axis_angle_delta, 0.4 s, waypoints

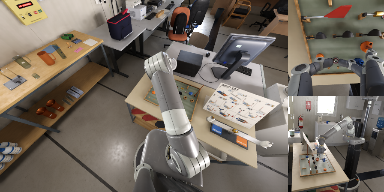R 658 126 134, 0 -2 -100, -34 -94 2, 13, tips 0 -20 158, 30 101 174, 0 16 160, -30 96 175. Base. Camera 7 175 925, 52 14 -85, 25 -97 0

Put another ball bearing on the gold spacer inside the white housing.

position: -6.8 -13.1 1.9; rotation: -0.66 0.28 0.69 1.5; gripper: 0.0; thumb: 0.0 0.4 -0.2; index: 0.0 0.5 -0.3; middle: 0.0 -0.5 -0.3; ring: 0.0 0.0 0.0
base: 0.0 0.0 0.0
